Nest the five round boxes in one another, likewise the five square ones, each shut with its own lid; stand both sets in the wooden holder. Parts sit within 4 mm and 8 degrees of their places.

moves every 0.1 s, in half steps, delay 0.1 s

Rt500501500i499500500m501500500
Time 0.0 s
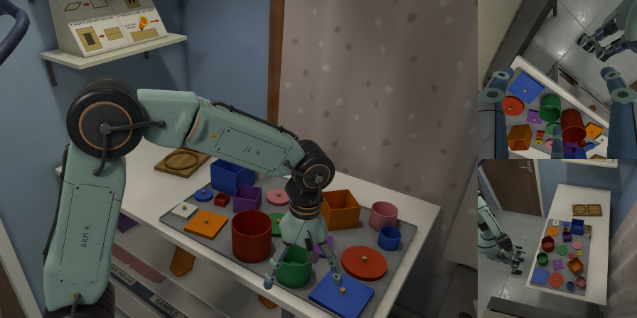C530 R529649398499600501411499546142t500418647i571541647m429541647e451552379

R497500508t500512500i490494500m510494500
R491502518
R480510538500494500500t500510499i491495499m509495499
R469520561500486500500t500507499i491495499m509495499
R461530578500478500500t500506500i490495500m510495500
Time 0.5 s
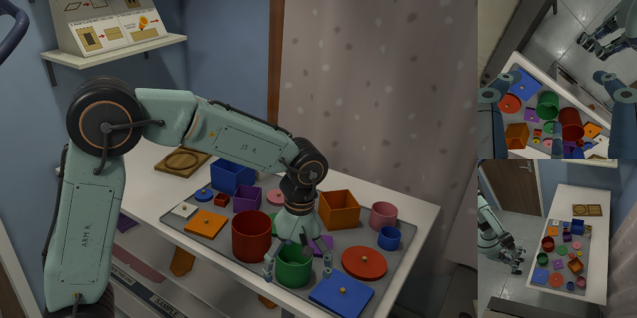C530 R526650404499600500410499543121t500431647i559534647m441534647e450552380

R460534585500474500500t500505500i490494500m510494500
R461536587500470500500t500506500i489494500m511494500
R461538591503468501500t500507500i490494500m510494500
R463536586503470501500t500508500i496497500m504497500
R462532580502476499500t500509500i497498500m503498500
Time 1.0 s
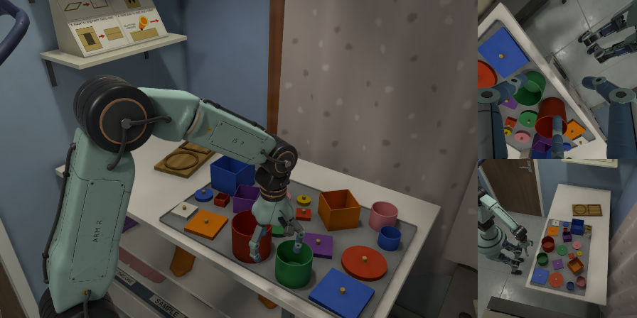C530 R515660428499600500402499517091t500441646i544525647m456525647e451554386

R468524559502486499500t500509500i498499500m502499500
R477516540503494501500t500500501i494496499m506496499
R488510521501498502500t500510499i482490497m518490497
Rt500506500i494497500m506497500
Rt500502500i505503501m495503501
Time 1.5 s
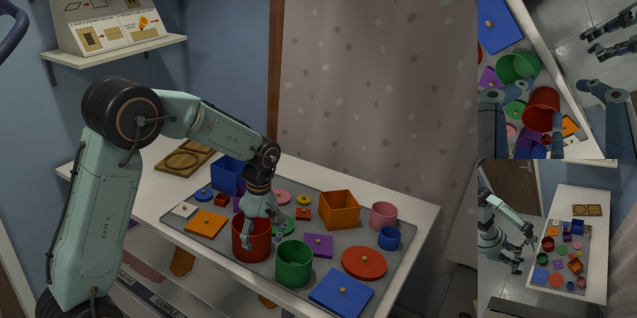C530 R508665440499600500400499508066t500453647i533519645m467519645e453556392

hold
hold
R500500500
B501502500
B502505499
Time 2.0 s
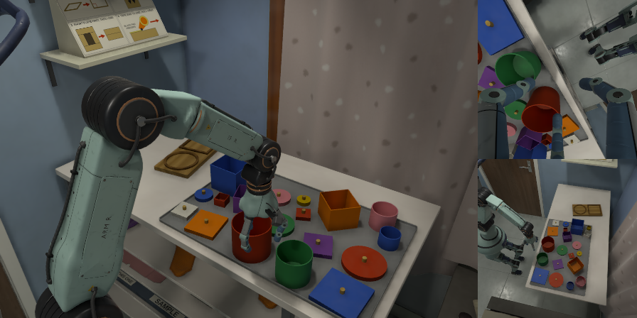C530 R508665440499600500400499508079t500452647i541524647m459524647e453556392

B504508498
B506511497
B507514497
B508517496
B509520495
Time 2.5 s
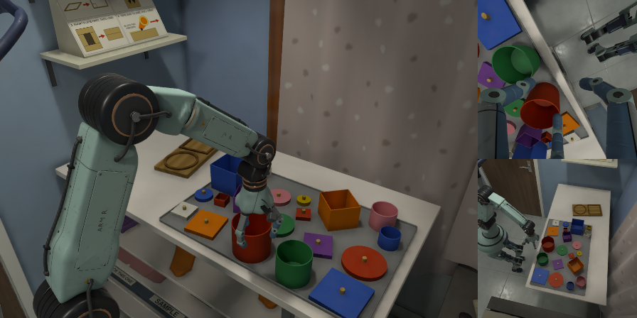C530 R505665444499600500400499509079t500452647i541524647m459524647e450556396

B511522495
B512524494
B513526494
B514528493
B515530493
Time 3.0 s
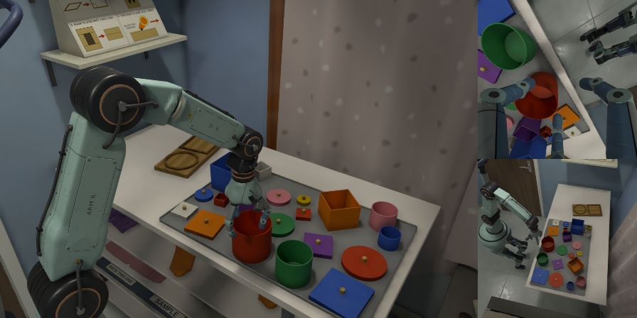C530 R498665454499600500401499511079t500452647i541524647m459524647e442556407

B516533492
B517534492
B518536491
B518537491
B518537491
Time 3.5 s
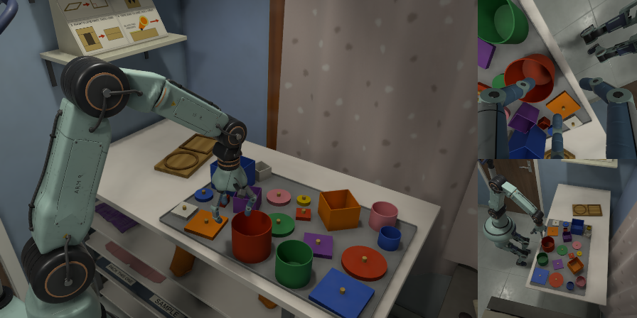C530 R489665469499600500401499514079t500452647i541524647m459524647e431556423

B519538491
B519538491
B519539491
B519539491
B520539491
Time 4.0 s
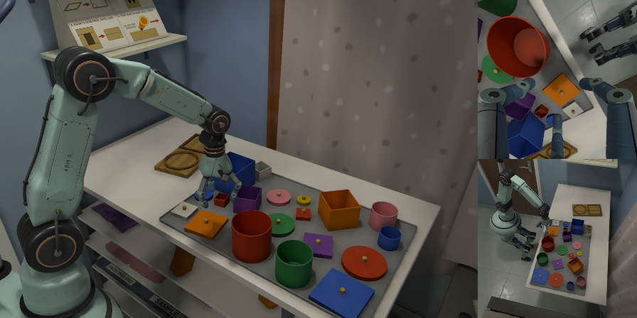C530 R479665485499600500402499517079t500452647i541524647m459524647e419556442

B519538491
B518537491
B518537491
B518536492
B517534492
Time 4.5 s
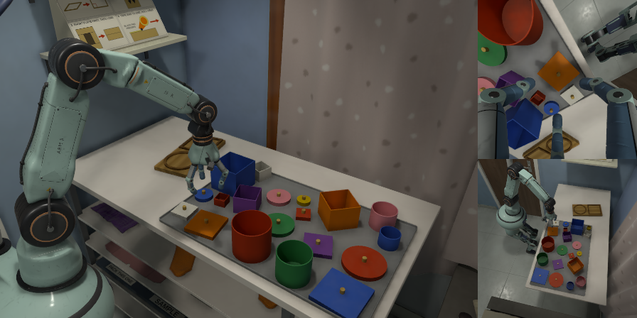C530 R469665503499600500402499521079t500452647i541524647m459524647e408556461

B516532492
B515530493
B514528493
B513527494
B512525494
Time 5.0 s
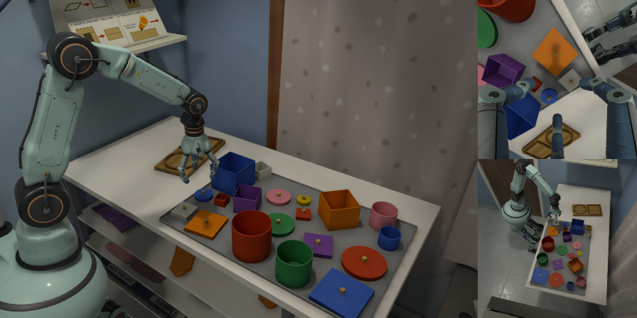C530 R462665517499600500403499524079t500452647i541524647m459524647e400556477

B511522495
B509519495
B508516496
B507513497
B505511498
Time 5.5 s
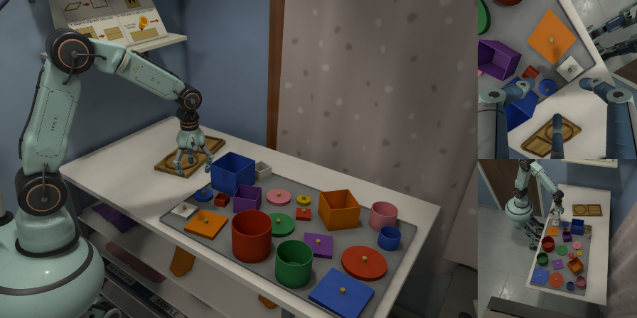C530 R457665527499600500403499526079t500452647i541524647m459524647e394556488

B504508498
B502505499
hold
hold
hold
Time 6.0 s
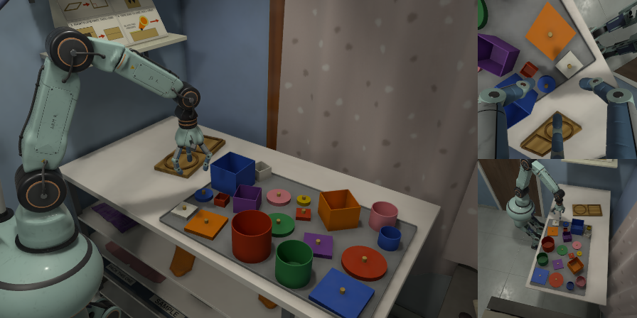C530 R456665529499600500403499526079t500452647i541524647m459524647e392556492

hold
hold
R500502500
Re506492504
R500502500e510482507
Re515474508
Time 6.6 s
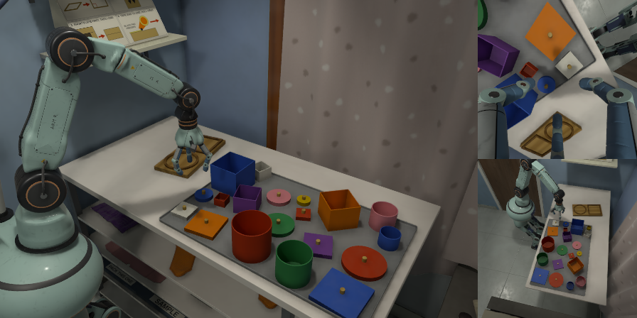C530 R456665529499600500403499526079t500452647i541524647m459524647e393555492

Re518472511
Re521468512
Re524466513
Re523468511
R500502500e518474511
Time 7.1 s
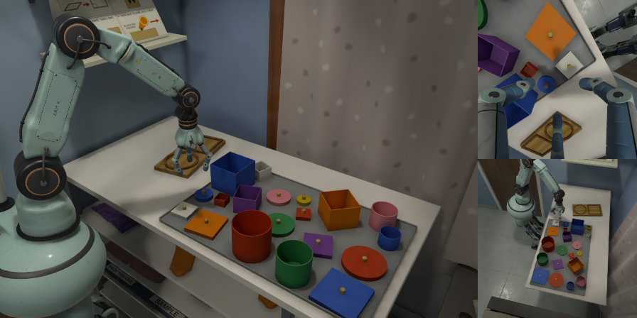C530 R456665529499600500403499526079t500452647i541524647m459524647e398547495

R500500500e514482507
R499498498e506490504
hold
hold
R500498500
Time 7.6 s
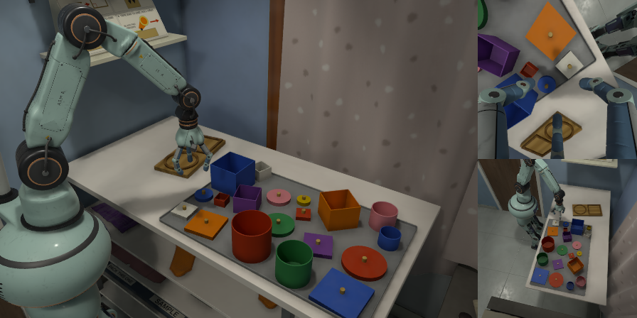C530 R456665529499600500403499526079t500452647i541524647m459524647e401543497

hold
hold
R497500512
R492504526
R484514547500498500500
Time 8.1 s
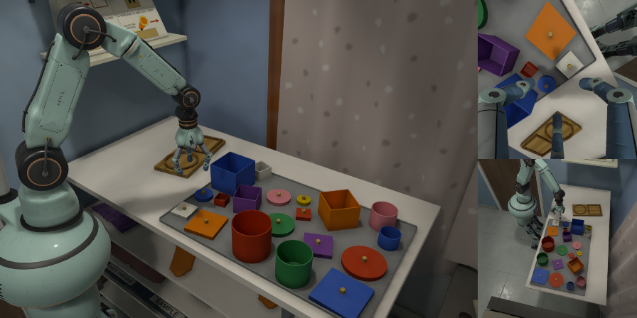C530 R456665530499600500403499526079t500452647i541524647m459524647e401543497

R480524567500496500500
R476532582500492500500
R477536588502490499500
R476538591502488499500
R475538593503488501500
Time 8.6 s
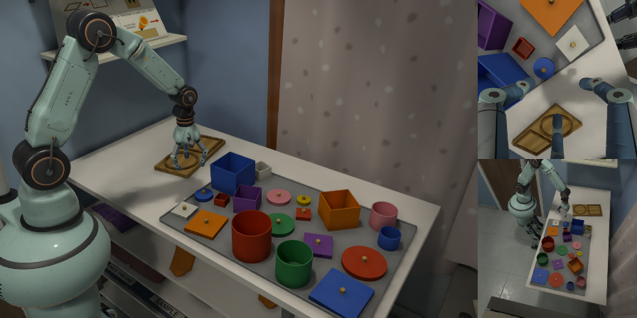C530 R450672548499600499402500521079t500452647i541524647m459524647e403548507

R477538592503486501500
R476538591502484499500
R476536591502486499500
R476536591502486499500
R475538589500486500500
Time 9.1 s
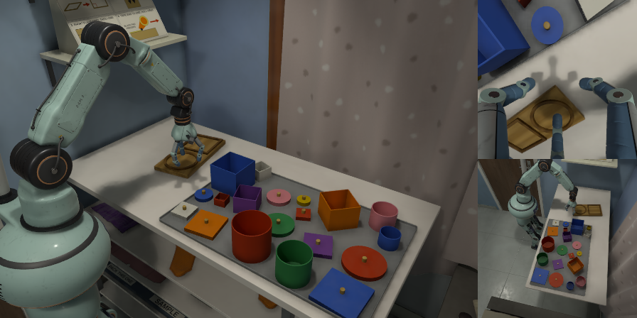C530 R444683574499600500400499508079t500452647i541524647m459524647e405559524

R475538589500486500500
R473538590502488499500
R472538586502490499500
R473538579503492501500
R475534569503494501500
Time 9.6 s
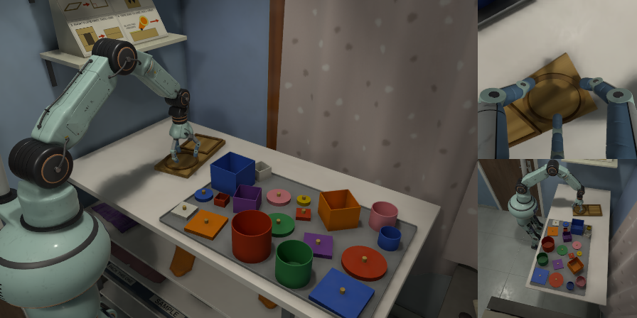C530 R436693598500600499400500495079t500452647i541524647m459524647e404575540

R482526551
R489514529
R495506513
hold
hold
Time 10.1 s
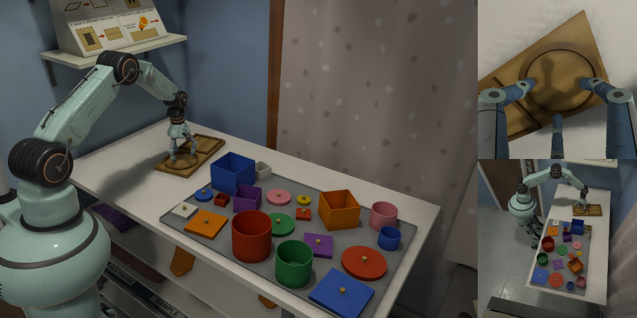C530 R432699610499600500400499493079t500452647i541524647m459524647e403585547

hold
hold
R498510496
R498520492
R498526490499500498500
R498526492
